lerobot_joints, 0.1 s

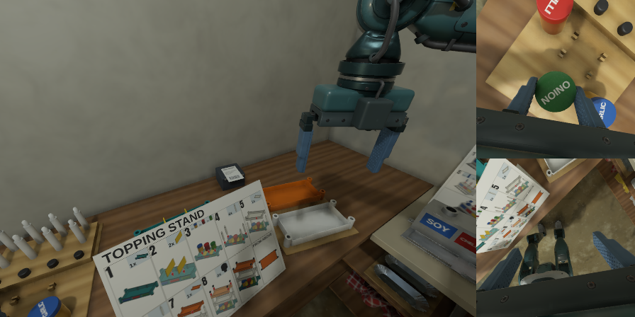R joints 133 41 -102 105 -55 98 -117, 383 -162 1264, 0 0 -100, 0 -100 0, 110. L joints 76 110 -108 121 55 -54 76, 262 539 924, 21 26 -94, 77 -64 -1, 55. Torso joints 480. Base. Camera 119 1 1431, 86 1 -51, 1 -100 0
{"right_j1.pos": 132.5, "right_j2.pos": 41.2, "right_j3.pos": -101.9, "right_j4.pos": 105.0, "right_j5.pos": -55.2, "right_j6.pos": 98.2, "right_j7.pos": -117.1, "right_grip.pos": 100, "left_j1.pos": 75.9, "left_j2.pos": 110.3, "left_j3.pos": -108.3, "left_j4.pos": 121.3, "left_j5.pos": 54.7, "left_j6.pos": -54.3, "left_j7.pos": 76.1, "left_grip.pos": 50, "t1.pos": 479.6, "forward.pos": 0.0, "left.pos": 0.0, "turn_left.pos": 0.0}

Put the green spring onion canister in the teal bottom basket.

{"right_j1.pos": 132.5, "right_j2.pos": 41.1, "right_j3.pos": -102.0, "right_j4.pos": 104.9, "right_j5.pos": -55.2, "right_j6.pos": 98.1, "right_j7.pos": -117.1, "right_grip.pos": 100, "left_j1.pos": 80.2, "left_j2.pos": 109.9, "left_j3.pos": -102.4, "left_j4.pos": 124.2, "left_j5.pos": 60.2, "left_j6.pos": -63.3, "left_j7.pos": 72.8, "left_grip.pos": 42, "t1.pos": 479.7, "forward.pos": 0.0, "left.pos": 0.1, "turn_left.pos": 0.0}
